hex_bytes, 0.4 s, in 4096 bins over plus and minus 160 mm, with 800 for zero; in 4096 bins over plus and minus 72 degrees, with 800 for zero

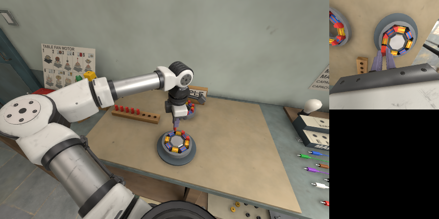R 46 424 380, 0 100 1, 15 1 -99, 12. Base. Head 14 43. Camera 552, 0 68 74, 100 0 0

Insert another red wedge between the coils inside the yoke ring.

7F580A8967FE80E7FFFFF800800800800800
